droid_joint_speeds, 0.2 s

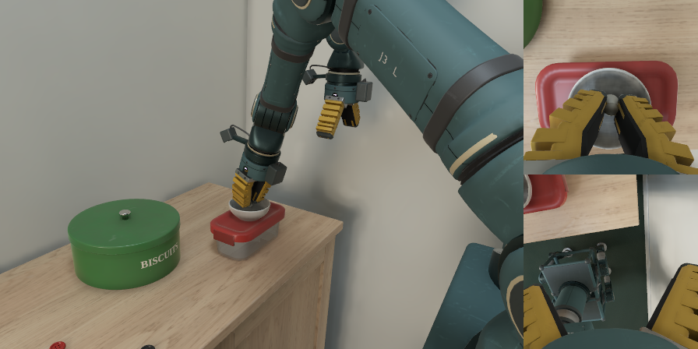R joints -2 14 -13 114 -21 51 3, 465 -300 1033, 0 0 -100, 0 -100 0, 87. L joints -35 60 -3 86 -39 34 53, 582 -149 907, 30 -5 -95, -17 -98 0, 8. Torso joints 97. Camera 130 497 1248, 51 -78 -35, -83 -56 3

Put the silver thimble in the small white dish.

[0.00, 0.00, 0.00, 0.00, 0.00, 0.00, 0.00, 0.00, 0.00, 0.04, -0.02, -0.01, -0.01, -0.04, 0.02, 0.98, 0.000]
